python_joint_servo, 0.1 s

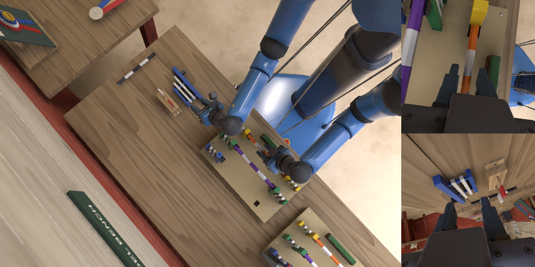R joints -35 14 76 -45 -102 -66, 495 -116 88, 23 -69 -69, 97 17 16, 40. L joints 16 -18 115 36 -97 -86, 349 161 90, 15 -56 -82, -96 -27 0, 30. Torso joints 759. Base. Camera 658 224 1506, -8 -16 -98, -90 44 0
right.servo_j([-0.610, 0.248, 1.318, -0.794, -1.772, -1.149])
right.gripper.move(0.040)
left.servo_j([0.288, -0.308, 2.015, 0.620, -1.693, -1.507])
left.gripper.move(0.030)
torso.move(0.759)
base.move(0.000, 0.000, 0.000)

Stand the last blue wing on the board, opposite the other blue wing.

right.servo_j([-0.658, 0.230, 1.306, -0.798, -1.810, -1.172])
left.servo_j([0.310, -0.308, 2.052, 0.625, -1.735, -1.503])
